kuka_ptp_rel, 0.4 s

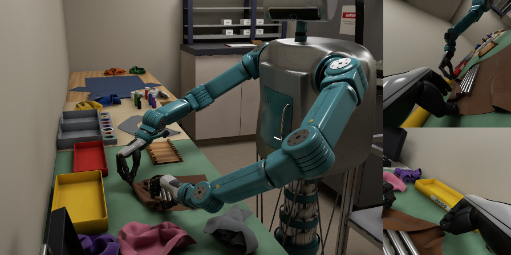R joints 59 20 -64 70 43 -40 42, 628 -47 45, 6 36 -93, 97 20 14, 0, tips 14 43 125, 21 50 125, 5 47 126. L joints 67 40 -99 74 24 24 42, 554 98 31, 31 -53 -79, -40 68 -62, 29, tips 15 -25 124, 21 -69 125, 4 -69 126. Torso joints 340. Base. Camera 749 1102 589, -27 -91 -31, -96 28 0

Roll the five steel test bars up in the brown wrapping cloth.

L: PTP_REL {A1 0.46, A2 -2.76, A3 0.01, A4 -2.43, A5 -0.17, A6 -0.20, A7 0.77}
L: GRIP(29.5)
